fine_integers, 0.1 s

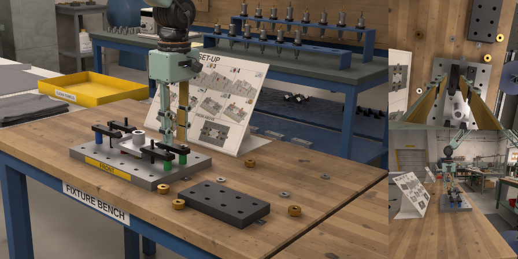R 872 -87 954, 0 0 -100, -100 0 0, 42. Camera -124 -1056 1436, 70 63 -32, 67 -74 1
87152,-8681,95407,22170,-22257,55,4243

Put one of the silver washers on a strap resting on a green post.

87853,-12816,97107,22164,-22259,-2,4245
